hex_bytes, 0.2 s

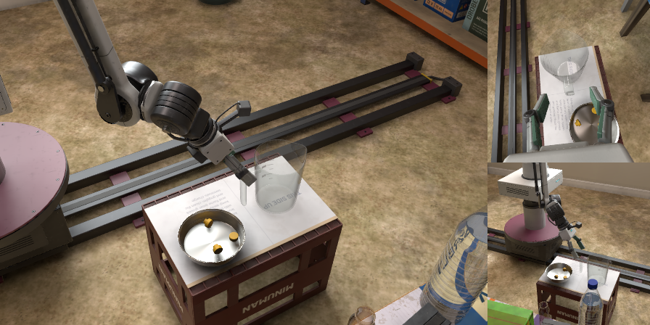R 9 753 766, 47 84 27, 50 0 -87, 81. Camera 1211, 2 70 72, 100 -2 0

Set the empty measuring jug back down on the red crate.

8797FF5ED800800800099
